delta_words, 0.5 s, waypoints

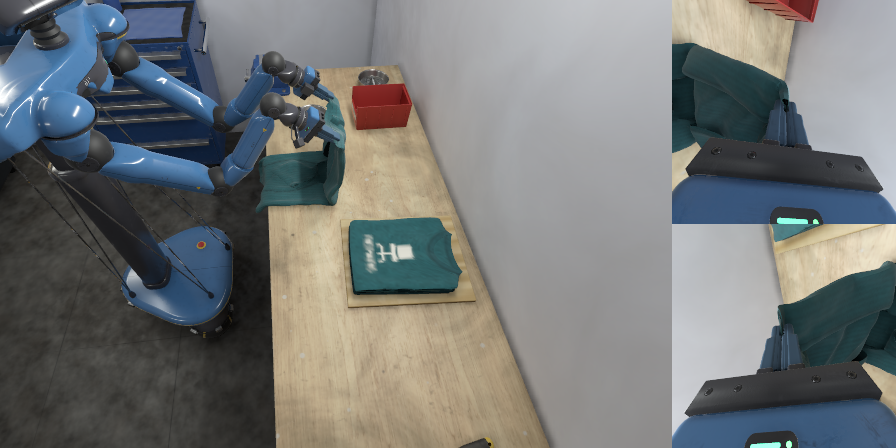R 18 812 920, 81 58 9, -58 81 -7, 4. L -1 815 1137, 80 59 9, 58 -81 7, 5. Base. Camera 1991, 2 81 58, 100 -3 0

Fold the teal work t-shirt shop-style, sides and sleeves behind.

R right 2 up 8 away 1 tipleft 1 close 4 L right 1 up 9 tipaway 0 close 5 B500500500
